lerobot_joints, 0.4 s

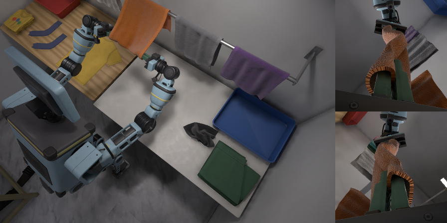R joints 107 12 -14 53 109 -87 -23, 657 -96 416, -2 100 0, -86 -1 51, 4. L joints 105 11 -14 56 107 -84 -21, 658 85 416, 1 -100 0, 86 1 -51, 4. Torso joints 356. Base. Camera 255 -642 1267, 25 25 -94, 61 -79 -5
{"right_j1.pos": 106.7, "right_j2.pos": 12.2, "right_j3.pos": -14.5, "right_j4.pos": 52.7, "right_j5.pos": 109.0, "right_j6.pos": -87.3, "right_j7.pos": -22.9, "right_grip.pos": 3, "left_j1.pos": 105.2, "left_j2.pos": 11.4, "left_j3.pos": -14.1, "left_j4.pos": 56.1, "left_j5.pos": 106.8, "left_j6.pos": -84.4, "left_j7.pos": -21.0, "left_grip.pos": 3, "t1.pos": 356.4, "forward.pos": 0.0, "left.pos": 0.0, "turn_left.pos": 0.0}

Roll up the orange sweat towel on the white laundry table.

{"right_j1.pos": 106.7, "right_j2.pos": 12.4, "right_j3.pos": -14.4, "right_j4.pos": 52.8, "right_j5.pos": 109.0, "right_j6.pos": -87.4, "right_j7.pos": -22.8, "right_grip.pos": 5, "left_j1.pos": 105.2, "left_j2.pos": 11.5, "left_j3.pos": -14.0, "left_j4.pos": 56.1, "left_j5.pos": 106.9, "left_j6.pos": -84.5, "left_j7.pos": -20.9, "left_grip.pos": 5, "t1.pos": 356.4, "forward.pos": 0.0, "left.pos": -0.1, "turn_left.pos": 0.0}
